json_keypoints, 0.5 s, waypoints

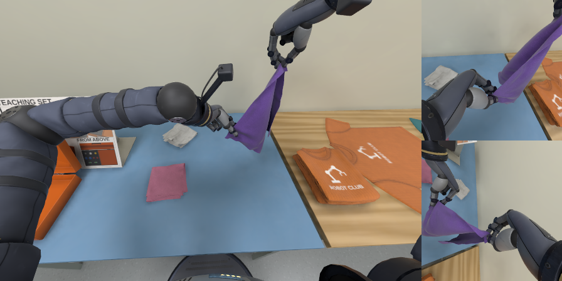R 512 -208 414, 31 -28 -91, 66 75 -1, 0, tips 16 45 122, 23 57 125, 5 53 122, -10 43 56, -22 42 51. L 451 -92 240, -11 -67 -74, -99 -2 17, 0, tips 15 -39 126, 26 -51 126, 7 -51 126, -10 -43 56, -22 -42 50. Base. Head -3 46. Camera 131 -4 532, 70 -4 -72, -5 -100 0
{"right": {"points": [474.9, -175.0, 522.9, 505.7, -215.9, 413.9, 518.8, -200.8, 413.8], "thumb": [15.5, 44.5, 121.9], "index": [23.1, 57.4, 124.9], "middle": [5.4, 53.2, 122.3], "ring": [-10.2, 43.3, 55.8], "little": [-21.9, 41.7, 50.7]}, "left": {"points": [464.8, -12.4, 328.4, 441.4, -92.5, 241.7, 461.1, -92.1, 238.3], "thumb": [14.6, -38.6, 125.6], "index": [25.9, -50.6, 125.8], "middle": [7.1, -51.1, 126.0], "ring": [-10.2, -43.2, 55.9], "little": [-21.9, -41.8, 50.5]}, "base": [0.0, 0.0, 0.000], "head": [-0.051, 0.800]}

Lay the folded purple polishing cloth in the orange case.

{"right": {"points": [469.0, -230.8, 486.3, 452.9, -255.8, 369.6, 470.7, -247.2, 367.0], "thumb": [16.9, 51.2, 119.2], "index": [22.3, 52.5, 123.3], "middle": [5.4, 52.6, 122.0], "ring": [-10.6, 42.7, 56.1], "little": [-21.2, 41.8, 51.3]}, "left": {"points": [459.3, -6.7, 393.4, 420.4, -50.6, 288.2, 439.8, -52.9, 283.9], "thumb": [17.0, -58.1, 118.7], "index": [22.0, -41.4, 122.1], "middle": [5.7, -42.6, 121.3], "ring": [-10.7, -43.5, 55.4], "little": [-21.2, -41.0, 51.1]}, "base": [-0.1, 0.0, 0.000]}
